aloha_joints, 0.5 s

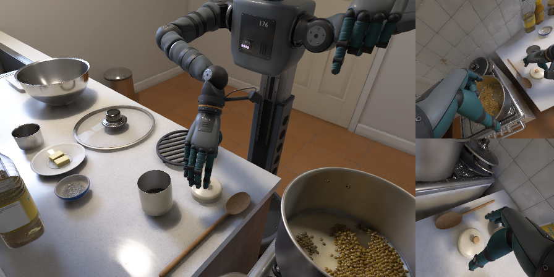R joints 85 0 -94 76 -127 61 -120, 504 142 935, 3 2 -100, 89 45 3, 96, tips 15 -12 123, 21 104 125, 4 107 125, -13 107 121, -27 101 104. L joints 10 113 28 100 110 -86 20, 370 349 1236, 0 0 -100, -100 0 0, 72, tips 15 12 123, 16 -104 124, 6 -44 77, -11 -40 72, -21 -37 70. Torso joints 738. Camera 914 475 1418, -62 -51 -59, -65 76 2
[0.173, 1.975, 0.490, 1.742, 1.920, -1.494, 0.347, 0.75, 0.015, 0.012, 0.123, 0.016, -0.104, 0.124, 0.006, -0.044, 0.077, -0.011, -0.040, 0.072, -0.021, -0.037, 0.070, 1.482, 0.003, -1.644, 1.330, -2.218, 1.071, -2.094, 1.00, 0.015, -0.012, 0.123, 0.021, 0.104, 0.125, 0.004, 0.107, 0.125, -0.013, 0.107, 0.121, -0.027, 0.101, 0.104, 0.738]

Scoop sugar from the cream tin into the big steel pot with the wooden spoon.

[0.267, 1.847, 0.425, 1.898, 1.823, -1.518, 0.429, 0.58, 0.015, 0.000, 0.124, 0.016, -0.094, 0.125, 0.006, -0.044, 0.075, -0.010, -0.040, 0.067, -0.021, -0.039, 0.060, 1.510, 0.023, -1.627, 1.367, -2.199, 1.095, -2.089, 1.00, 0.016, -0.013, 0.123, 0.021, 0.106, 0.125, 0.004, 0.107, 0.126, -0.013, 0.107, 0.121, -0.028, 0.104, 0.102, 0.738]
